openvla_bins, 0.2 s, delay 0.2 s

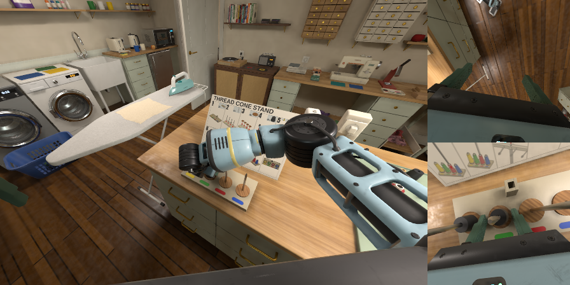R -16 119 620, 26 35 90, 86 34 -39, 54. L -415 126 242, 0 74 67, -86 35 -38, 110. Base. Camera 567, 0 -74 -67

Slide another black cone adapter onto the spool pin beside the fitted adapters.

129 106 110 128 128 128 134 128 128 128 128 128 128 255 128 128 128
